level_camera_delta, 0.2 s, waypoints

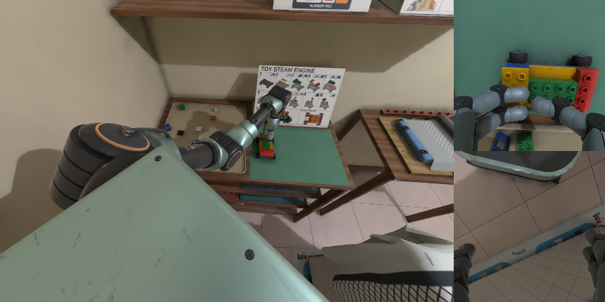R 273 997 -264, 0 100 0, 48 0 87, 126, tips 0 -75 146, 12 74 147, -12 74 147. L 197 647 524, 0 100 0, -7 0 -100, 2, tips 0 11 129, 12 -9 131, -12 -9 131. Base. Head 44 56. Camera 1519, 0 83 56, 100 0 0

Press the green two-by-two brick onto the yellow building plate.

R500500500t500500500i500500500 L500498500500500500501t500500500i500500500m500500500 B500500500 E499500
